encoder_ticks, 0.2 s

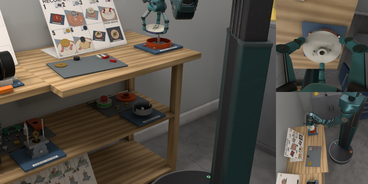R joints 85 37 79 44 -110 96, 198 -497 114, 3 -13 -99, -97 -25 0, 105, tips 0 -61 153, 53 30 153, -53 31 153. Torso joints 722. Base. Camera 351 1373 555, -3 -92 -40, -100 3 2
3015,2474,2950,2546,795,3135,105,0,-61,153,53,30,153,-53,31,153,722,0,0,2048

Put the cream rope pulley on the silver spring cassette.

3029,2503,2876,2529,825,3215,91,0,-48,152,36,21,152,-36,21,152,722,0,0,2048
